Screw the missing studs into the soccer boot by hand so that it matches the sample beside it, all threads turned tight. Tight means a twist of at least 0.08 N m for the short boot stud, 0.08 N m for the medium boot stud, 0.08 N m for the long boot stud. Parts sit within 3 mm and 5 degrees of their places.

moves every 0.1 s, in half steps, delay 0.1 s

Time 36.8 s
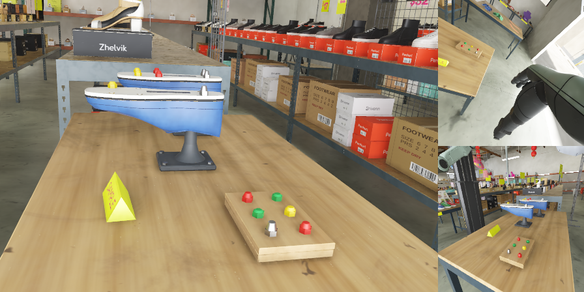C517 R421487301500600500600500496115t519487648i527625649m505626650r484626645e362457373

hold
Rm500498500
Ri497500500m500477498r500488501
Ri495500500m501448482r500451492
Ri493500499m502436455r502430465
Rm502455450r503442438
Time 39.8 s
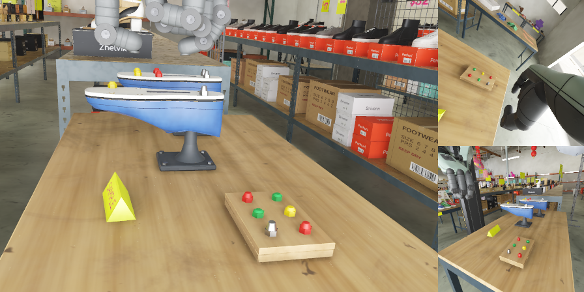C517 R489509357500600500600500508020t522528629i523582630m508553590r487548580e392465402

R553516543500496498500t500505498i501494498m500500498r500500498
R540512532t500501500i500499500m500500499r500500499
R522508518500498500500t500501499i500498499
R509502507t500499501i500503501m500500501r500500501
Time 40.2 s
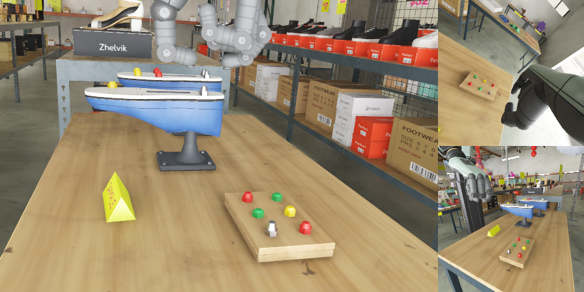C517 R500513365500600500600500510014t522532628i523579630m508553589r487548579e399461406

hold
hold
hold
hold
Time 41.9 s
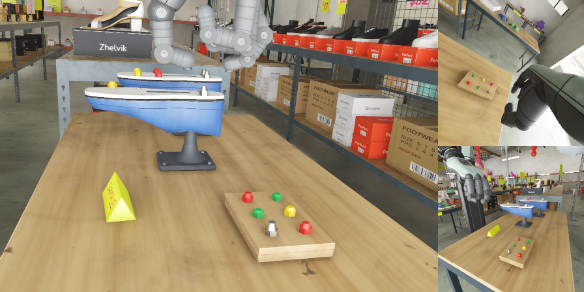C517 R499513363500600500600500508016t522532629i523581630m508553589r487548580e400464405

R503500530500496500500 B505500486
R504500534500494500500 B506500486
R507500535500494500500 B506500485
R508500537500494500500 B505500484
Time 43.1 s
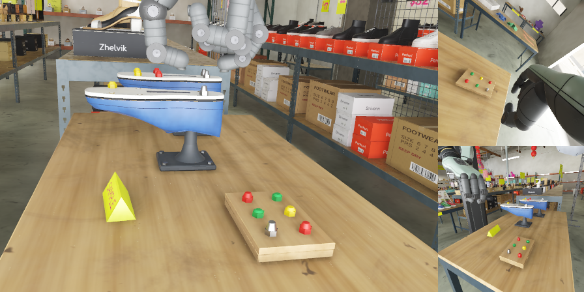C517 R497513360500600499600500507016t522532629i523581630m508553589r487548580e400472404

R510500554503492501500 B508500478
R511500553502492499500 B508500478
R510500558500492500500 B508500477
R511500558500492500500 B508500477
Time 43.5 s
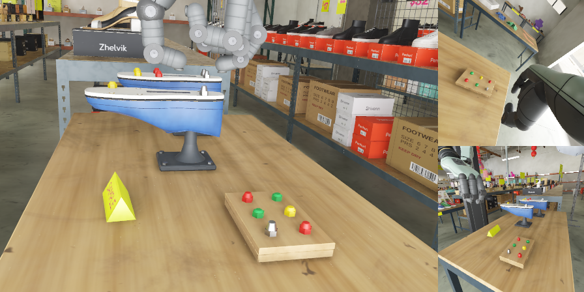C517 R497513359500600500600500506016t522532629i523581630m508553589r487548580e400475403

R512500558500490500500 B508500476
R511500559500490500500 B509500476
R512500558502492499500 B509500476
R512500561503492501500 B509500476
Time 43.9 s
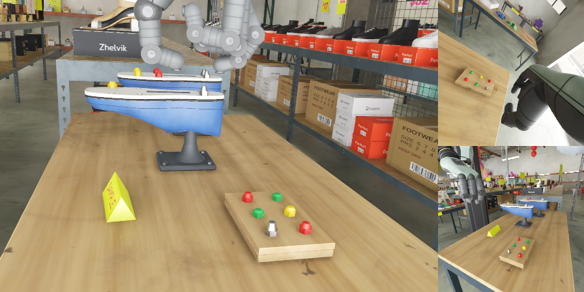C517 R496513359500600499600500506016t522532629i523581630m508553589r487548580e400478402

R512500563501490502500 B509500476
R512500564500490500500 B509500475
R512500562500490500500 B509500475
R511500561500490500500 B509500475
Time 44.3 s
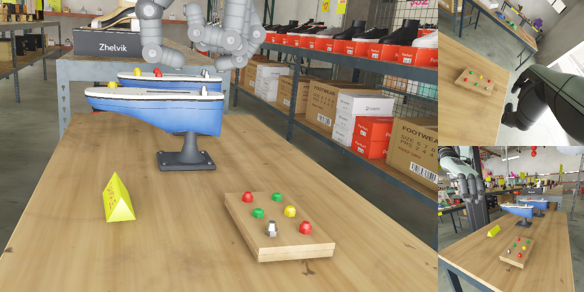C517 R497513359500600500600500505016t522532629i523581630m508553589r487548580e401480401

R513500563502490499500 B509500476
R514500562502490499500 B508500476
R514500563500490500500 B508500475
R512498562500490500500 B509500475
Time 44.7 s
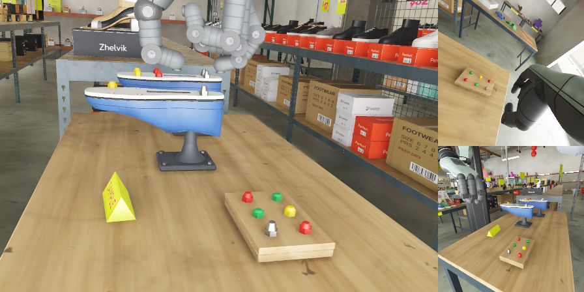C517 R496513358500600500600500505016t522532629i523581630m508553589r487548580e401483401

R510500562501490502500 B509500476
R513502563501490502500 B509500476
R514502563502490499500 B509500476
R513498560502492499500 B508500477
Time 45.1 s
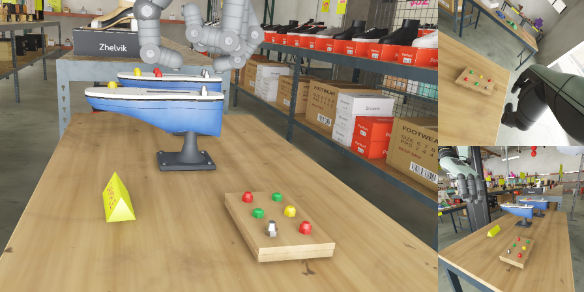C517 R496513359499600499600501506016t522532629i523581630m508553589r487548580e401485399

R512500561500492500500 B508500477
R513500560500490500500 B508500478
R513500559501490501500 B508500478
R513500557503492500500 B508500478
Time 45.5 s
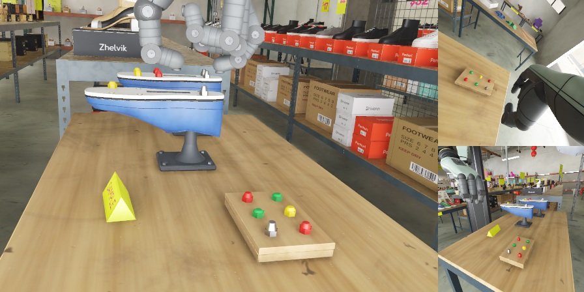C517 R496513359500600499600500505016t522532629i523581630m508553589r487548580e401487399

R512500555501492499500 B508500479
R510500555500490500500 B508500480
R510498554500490500500 B507500480
R512500552500492500500 B507500480
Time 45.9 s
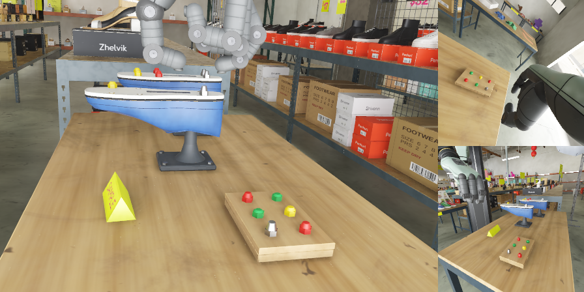C517 R497513359500600500600500506016t522532629i523581630m508553589r487548580e401488397

R511500550500492500500 B507500481
R510500549500492500500 B507500482
R510500547503494500500 B506500483
R510500544503494500500 B506500484
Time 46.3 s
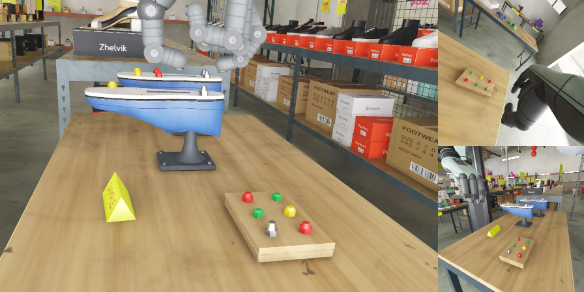C517 R497513360500600499600500506016t522532629i523581630m508553589r487548580e401489396

R511500544500492500500 B506500484
R509500540500492500500 B505500485
R508500539500494500500 B505500486
R509500539500494500500 B505500487
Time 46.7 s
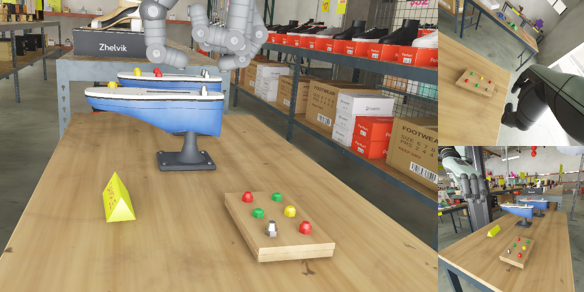C517 R497513360500600500600500507016t522532629i523581630m508553589r487548580e401490395

R509500536500494500500 B504500488
R507500532500496500500 B504500489
R507500532501496498500 B504500490
R507500529503496499500 B504500490
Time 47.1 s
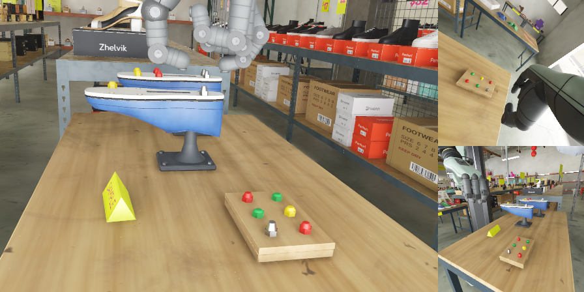C517 R498513361500600499600500507016t522532629i523581630m508553589r487548580e401491395

R507500526502496501500 B503500491
R505498522500496500500 B503500492
R505500522500496500500 B502500494
R506500520500496500500 B502500495
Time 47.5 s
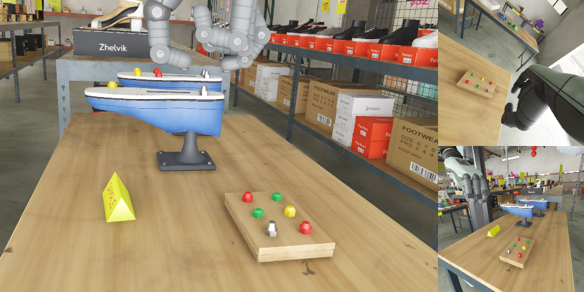C517 R498513361500600500600500507016t522532629i523581630m508553589r487548580e401491394

R504500517500496500500 B502500496
R503500514 B501500496
R504500509 B501500497
R502498508500498500500
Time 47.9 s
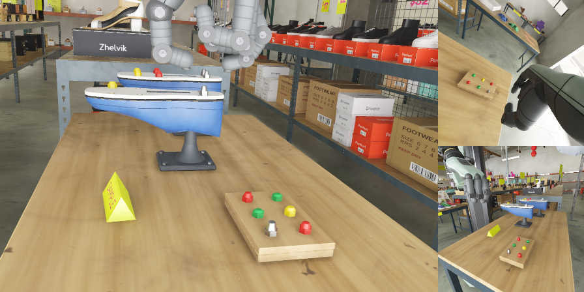C517 R499513363500600500600500508016t522532629i523581630m508553589r487548580e401491394

R502498508
R501500506
R502500504
hold
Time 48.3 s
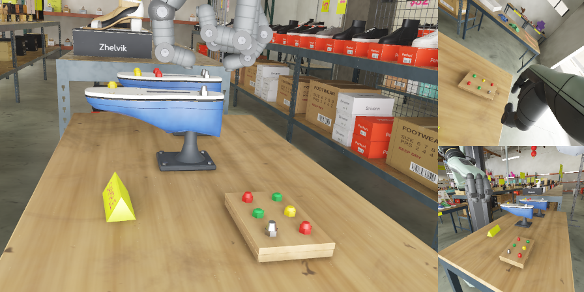C517 R499513364500600500600500509016t522532629i523581630m508553589r487548580e401491394

R500500500
hold
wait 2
E509500
E532501
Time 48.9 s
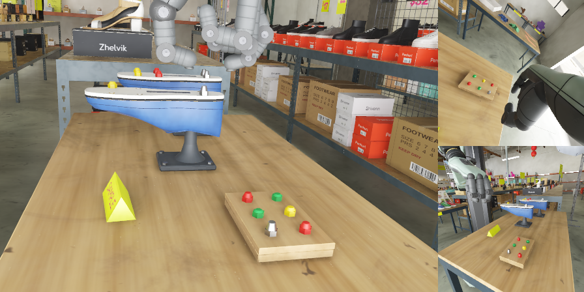C517 R499513364500600500600500509016t522532629i523581630m508553589r487548580e401491394

E564502
E596504
E622505
E635505
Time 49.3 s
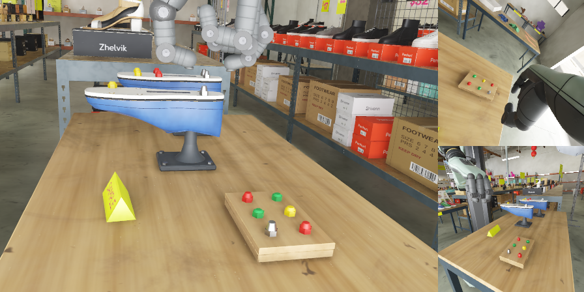C517 R499513364500600500600500509016t522532629i523581630m508553589r487548580e401491394

E636505
E623505
E598504
E563502
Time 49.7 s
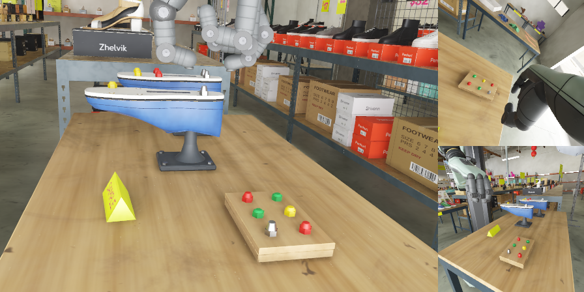C517 R499513364500600500600500509016t522532629i523581630m508553589r487548580e401491394

hold
hold
hold
hold
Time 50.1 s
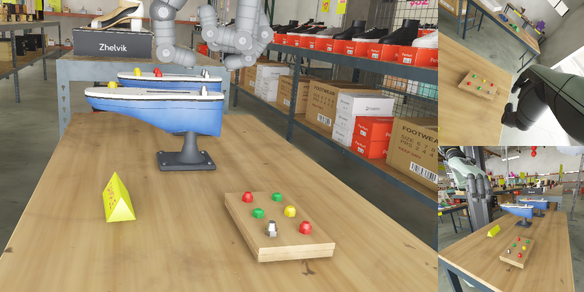C517 R499513364500600500600500509016t522532629i523581630m508553589r487548580e401491394

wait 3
R500506500e500506500
R500520500e500520500
R500534500e500534500
R500534500e500536500
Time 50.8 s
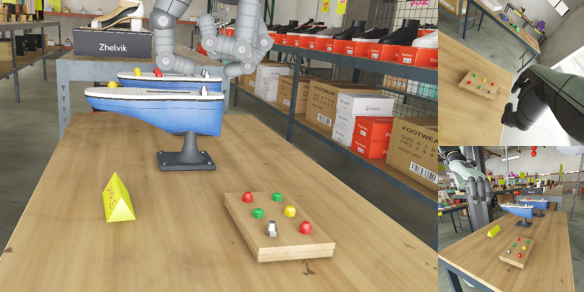C517 R499516364500600500600500509016t522532629i523581630m508553589r487548580e401493394

R500524500e500526500
Re500512500
hold
hold
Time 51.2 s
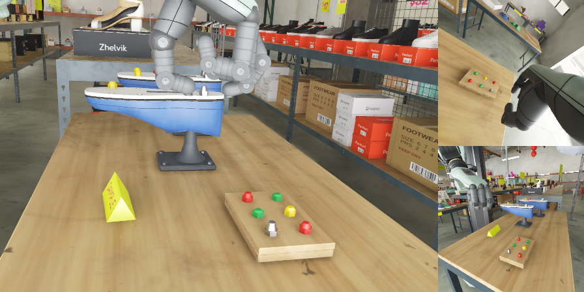C517 R499520364500600500600500509016t522532629i523581630m508553589r487548580e401499394

hold
R514504506500490500500
R530508515500478500500
R546516521500474500500
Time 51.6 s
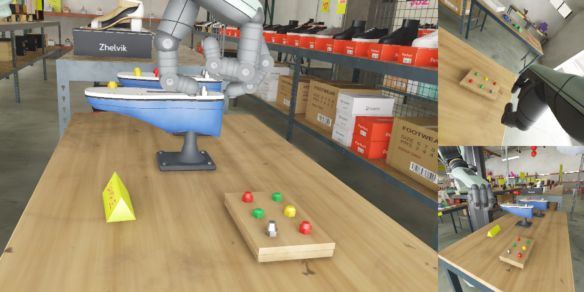C517 R501521365500600500599500514016t522532629i523581630m508553589r487548580e402498394

R558524525500476500500
R564536529500476500500
R562548529500474498500
R552562525500474498500
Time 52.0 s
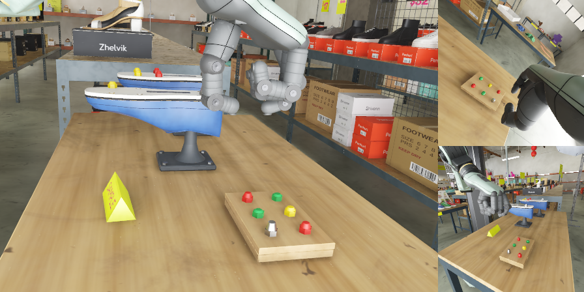C517 R514528371499600500594501533016t522532629i523581630m508553589r487548580e411493392

R542572521502476498500
R532580517500476498500
R522580510500476498500
R512570506500476498500
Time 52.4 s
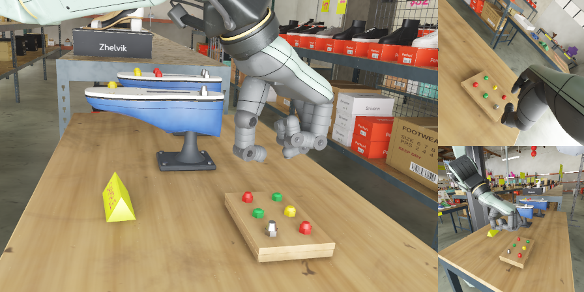C517 R523544375499600500586501551016t522532629i523581630m508553589r487548580e420488390

R506556502500476498500
R502540500500476498500
R500524498500478498500
R498512500500486498500
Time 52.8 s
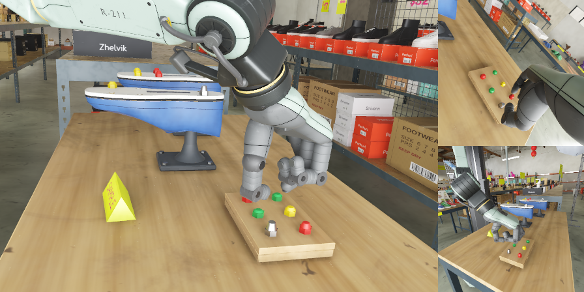C517 R524555376500600500575500566016t522532629i523581630m508553589r487548580e427482386

R498504500
hold
R500500500
hold
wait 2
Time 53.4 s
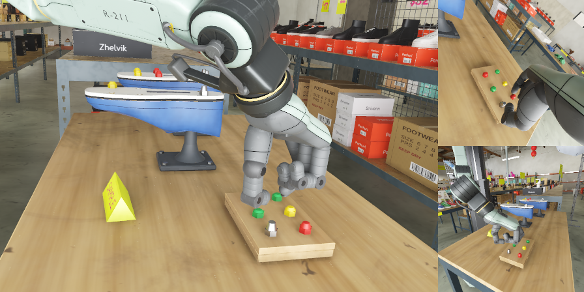C517 R524556376500600500572500569016t522532629i523581630m508553589r487548580e429480385

R502512500
R502526500
R504538498
R504544498
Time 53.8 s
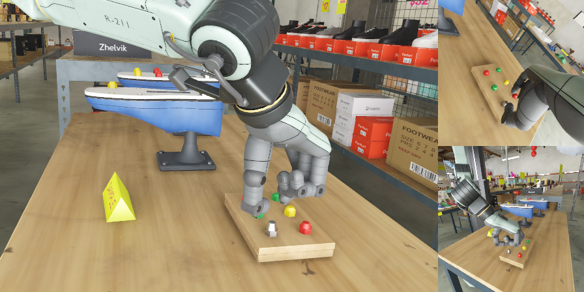C517 R524560376500600500572500569016t522532629i523581630m508553589r487548580e431478385

R502540500
R500532500500500500500
R500520500
R498512498e532452487
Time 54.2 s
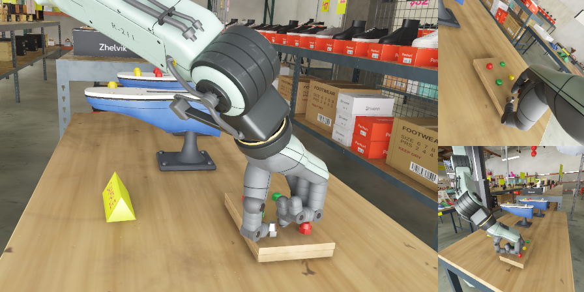C517 R525569376500600500572500569016t522532629i523581630m508553589r487548580e438470381

hold
R498504500
Ri499500501e496510504
hold
